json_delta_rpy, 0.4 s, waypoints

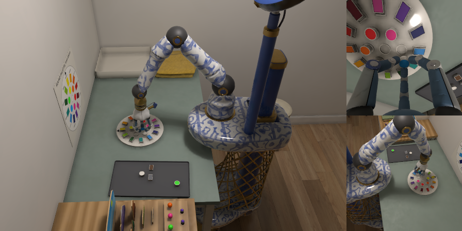R 471 10 66, 0 1 -100, -14 99 1, 22, tips 0 -19 146, 17 9 146, -16 9 146. Base. Camera 347 1234 1262, -3 -74 -67, -100 4 0

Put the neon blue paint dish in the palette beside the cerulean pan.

{"arm": {"position": {"x": -7.4, "y": -14.4, "z": -15.0}, "rotation": {"roll": 0.0, "pitch": 0.1, "yaw": -2.2}, "grip": 0.05, "thumb": {"thumb_x": 0.0, "thumb_y": 4.1, "thumb_z": -1.4}, "index": {"index_x": -6.1, "index_y": -3.2, "index_z": -2.8}, "middle": {"middle_x": 6.9, "middle_y": -3.9, "middle_z": -3.0}}, "base": {"forward": 0.0, "left": -0.1, "turn_left": 0.0}}
